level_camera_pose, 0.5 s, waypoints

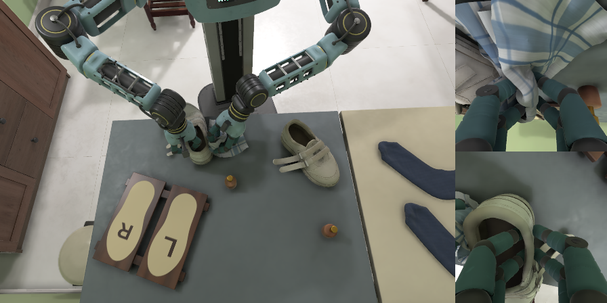R -175 742 339, 0 100 0, -94 0 -33, 1, tips 18 -10 130, 19 8 130, -19 8 130, -19 -7 131. L -77 745 339, -48 82 -32, 72 16 -68, 0, tips 20 4 132, 19 -10 133, -19 -4 131, -19 9 133. Base. Camera 795, -6 92 39, 100 6 0
R456686335500600500406500467001t500500500i500500500m500500500r500500500 L481686335452582468572516432000t500500500i500500500m500500500r500500500 B500500500

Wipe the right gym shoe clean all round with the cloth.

R456686335500600500406500467000t500522487i500465474m500465473r500535473 L476686349452582468572516432000t499471480i500543467m500536472r500458467
